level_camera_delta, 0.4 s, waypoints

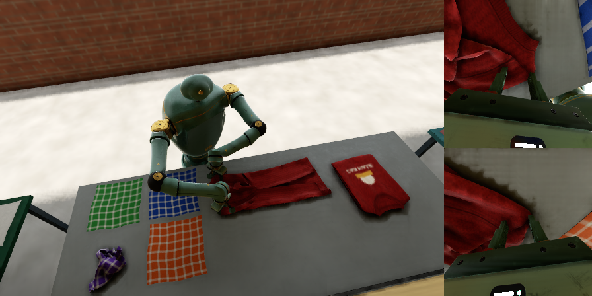R -48 1134 473, 0 100 -1, -58 -1 -81, 43. L -73 1131 677, 0 100 0, -81 0 59, 44. Base. Camera 1955, -3 78 62, 100 4 0

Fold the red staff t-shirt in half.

R500505500 L500504500 B500500500
